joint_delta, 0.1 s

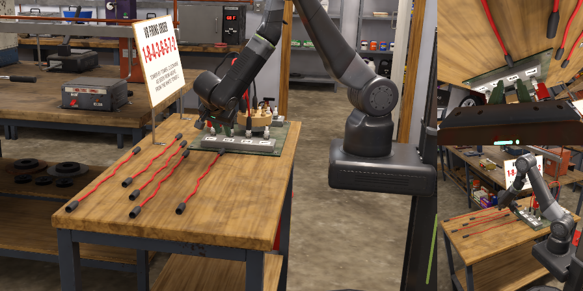R joints -22 49 97 -39 63 -22, 516 -2 89, -7 -64 -76, 95 -26 14, 28. Torso joints 498. Base. Camera 190 1677 576, 19 -94 -30, -98 -20 2

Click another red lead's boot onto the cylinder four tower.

R496524497462502413500 B500500500
